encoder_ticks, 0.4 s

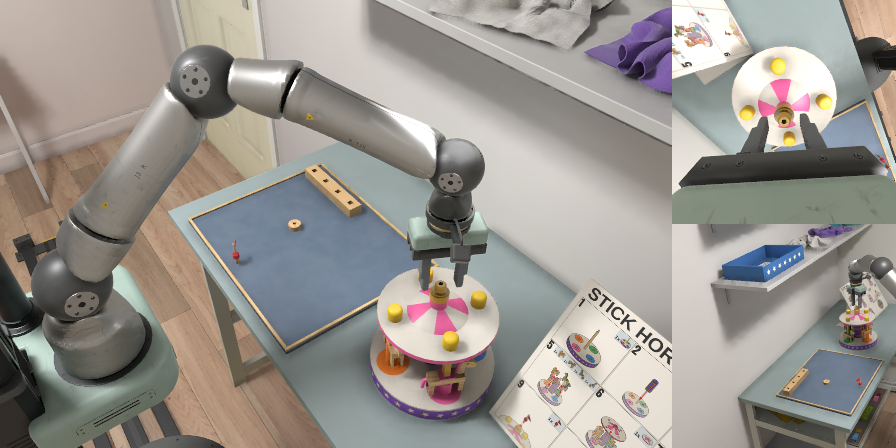R joints 1 41 -49 82 31 71 65, 532 -305 1016, 0 0 -100, -88 47 0, 45. Torso joints 502. Camera 55 -749 1708, 40 63 -67, 83 -56 -3
2064,2510,1494,2983,2403,2856,2786,45,502

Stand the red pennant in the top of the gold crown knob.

1992,2435,1496,3080,2351,2816,2643,30,502
